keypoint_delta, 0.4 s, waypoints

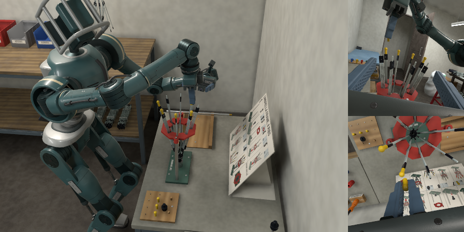R 57 740 1153, 8 100 -2, 12 1 99, 10. L 79 805 1360, -42 -23 -88, -90 -1 43, 100. Base. Camera 1149, -1 58 82, 100 2 0

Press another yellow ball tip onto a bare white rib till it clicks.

R535518548503500510501500490 L501499501499501499499501499 B500500500
